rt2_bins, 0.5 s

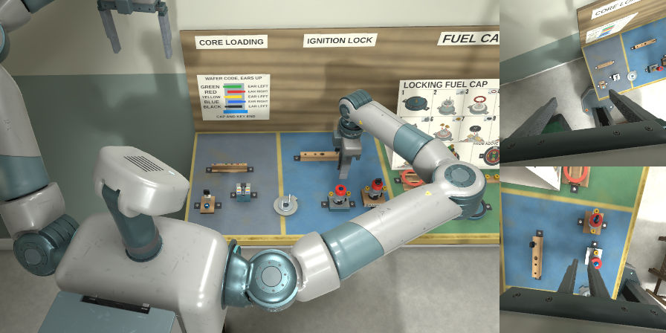R 575 -380 122, 0 0 -100, -98 -18 0, 25. L 559 173 502, 0 0 -100, 0 -100 0, 128. Base. Camera -317 -287 1133, 64 14 -75, 19 -98 -2

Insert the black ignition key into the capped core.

0 208 134 122 128 128 128 206 129 128 128 128 128 128 0 128 128 128
